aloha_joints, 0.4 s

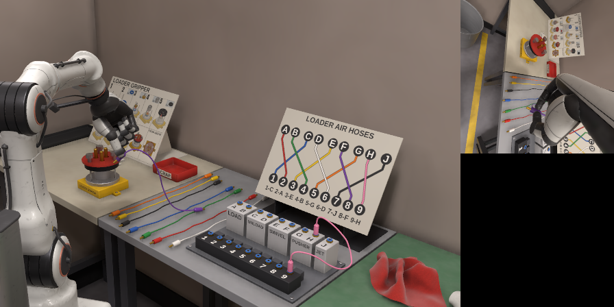R joints -9 -11 109 -38 67 -31, 523 -6 255, -13 -47 -87, 92 28 -28, 0, tips 23 52 155, 26 78 157, 9 64 89, -15 61 80, -31 59 72. Torso joints 467. Base. Camera -938 -658 890, 91 21 -36, 23 -97 2
[-0.158, -0.184, 1.904, -0.660, 1.178, -0.537, 0.00, 0.023, 0.052, 0.155, 0.026, 0.078, 0.157, 0.009, 0.064, 0.089, -0.015, 0.061, 0.080, -0.031, 0.059, 0.072, 0.467, 0.000, 0.000, 0.000]

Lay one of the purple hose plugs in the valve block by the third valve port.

[-0.161, -0.247, 2.155, -1.097, 1.105, -0.112, 0.00, 0.029, 0.078, 0.139, 0.032, 0.054, 0.140, 0.009, 0.064, 0.089, -0.015, 0.060, 0.080, -0.030, 0.059, 0.072, 0.467, 0.000, 0.000, 0.000]
